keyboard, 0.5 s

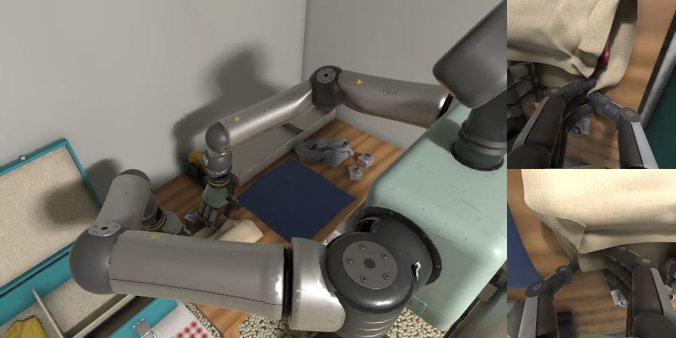R -123 866 692, -6 100 -7, -70 -9 -71, 38, tips 0 -28 144, 23 26 147, 0 27 146, -23 26 146. L -231 862 598, 21 96 19, -69 28 -67, 0, tips 0 4 143, 23 -2 145, 0 -11 147, -23 -2 145. Base. Camera 886, -2 69 72, 100 3 0

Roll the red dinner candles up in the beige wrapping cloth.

R> d3 f1 w3 x13 thumb 0 4 1 index 0 -5 0 middle 0 -6 0 ring 0 -6 0
